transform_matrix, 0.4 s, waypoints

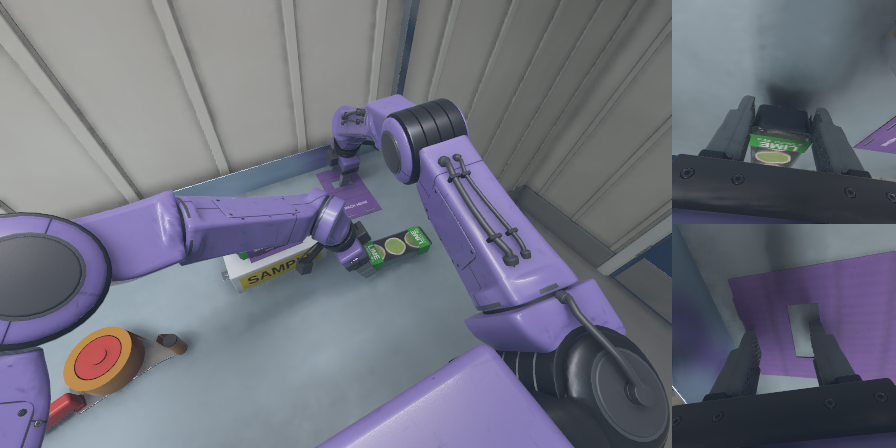R 703 -349 22, 29 -2 -96, -95 8 -29, 50. L 399 -243 55, -4 -43 -90, 100 -8 0, 57. Base. Camera 119 -35 605, 56 -29 -78, -46 -89 0
right matrix: -0.082 -0.954 0.289 0.703 -0.997 0.079 -0.021 -0.349 -0.003 -0.290 -0.957 0.022; gripper: 0.050
left matrix: 0.076 0.996 -0.036 0.399 0.900 -0.084 -0.428 -0.243 -0.430 0.000 -0.903 0.055; gripper: 0.057
base: 0.000 0.000 0.000

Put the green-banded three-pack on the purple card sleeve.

right matrix: -0.086 -0.975 0.205 0.595 -0.996 0.084 -0.020 -0.341 0.002 -0.205 -0.979 0.019
left matrix: 0.076 0.997 -0.034 0.398 0.899 -0.083 -0.430 -0.243 -0.431 0.002 -0.902 0.056; gripper: 0.040
